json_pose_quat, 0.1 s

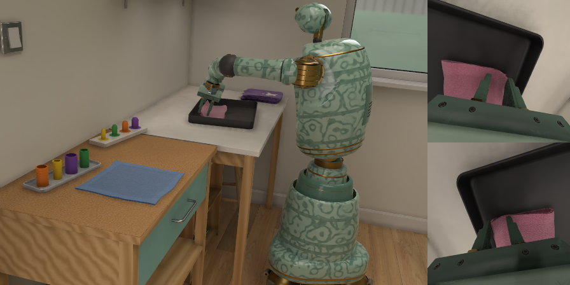R 689 -199 795, 22 6 -97, -93 -28 -23, 32. L 621 16 797, 22 6 -97, 94 26 23, 32. Base. Camera -239 1986 1361, 36 -88 -32, -92 -40 7
{"right": {"position": [0.689, -0.199, 0.795], "rotation": [0.091, -0.796, 0.595, -0.068], "gripper": 0.032}, "left": {"position": [0.621, 0.016, 0.797], "rotation": [0.069, 0.599, 0.792, 0.093], "gripper": 0.032}, "base": [0.000, 0.000, 0.000]}

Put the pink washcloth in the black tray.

{"right": {"position": [0.691, -0.198, 0.810], "rotation": [0.095, -0.795, 0.595, -0.068], "gripper": 0.038}, "left": {"position": [0.624, 0.016, 0.811], "rotation": [0.068, 0.600, 0.792, 0.093], "gripper": 0.038}}
